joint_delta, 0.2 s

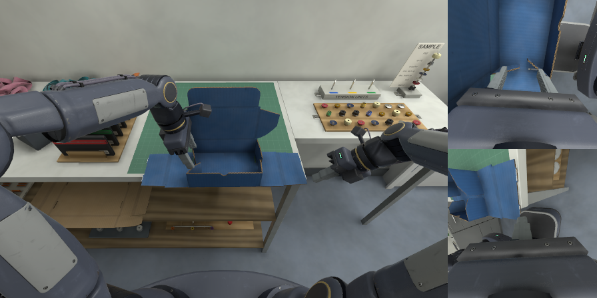R joints 34 14 9 106 16 62 -33, 398 -276 847, 11 57 -81, 2 -82 -58, 0. L joints -15 22 4 96 -10 63 -67, 447 94 896, 2 -22 -98, -100 0 -2, 64. Torso joints 367. Base. Head 0 49. Camera 48 -1 1378, 66 0 -75, 0 -100 0

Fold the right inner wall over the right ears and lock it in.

R498501501498499500504500 L503513496504498494501501 T499 B500500500
